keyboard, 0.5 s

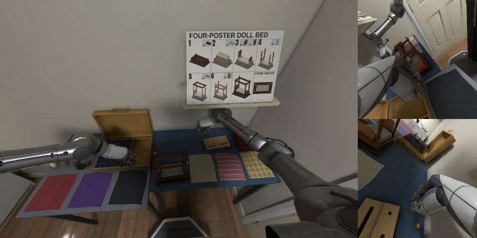R 175 716 568, 1 99 11, -99 0 10, 4, tips 17 39 135, 26 61 137, 7 58 135, -11 46 62. L -275 617 274, 1 100 0, -99 1 -10, 28, tips 15 -29 134, 25 -73 136, 6 -73 135, -11 -74 131. Base. Head -4 45. Camera 784, 0 71 70, 100 0 0

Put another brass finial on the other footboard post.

R> a10 r17 s83 q1 x4 ring 0 0 -1
